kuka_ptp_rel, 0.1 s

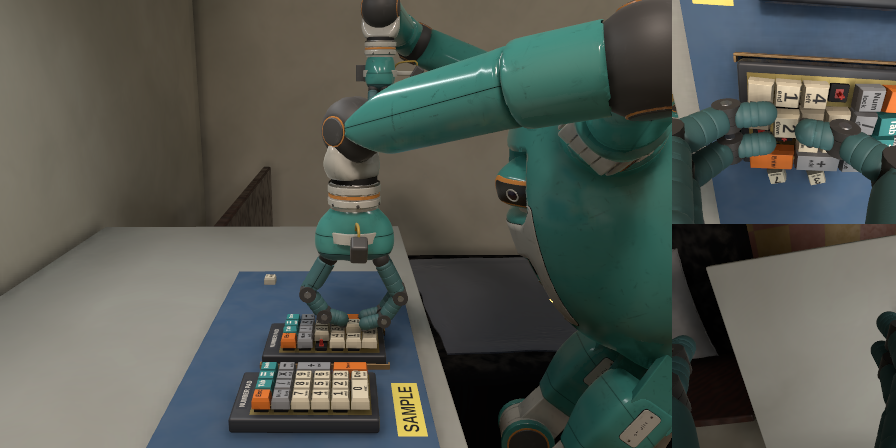R joints 125 69 -67 119 116 -98 -8, 392 -133 221, 0 0 -100, 0 100 0, 126, tips 0 -75 146, 12 74 147, -12 74 147. L joints 69 106 -52 121 -81 76 43, 395 396 48, 0 1 -100, 99 10 0, 11, tips 0 16 129, 12 -13 131, -12 -13 131. Torso joints 402. Camera 337 1071 349, 11 -96 -25, -99 -12 -1

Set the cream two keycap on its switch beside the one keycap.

L: PTP_REL {A1 -0.10, A2 -0.09, A3 -0.05, A4 0.00, A5 -0.14, A6 -0.11, A7 0.06}
L: GRIP(7.7)
L: SET_middle({middle_x 0.0, middle_y -0.9, middle_z 0.0})
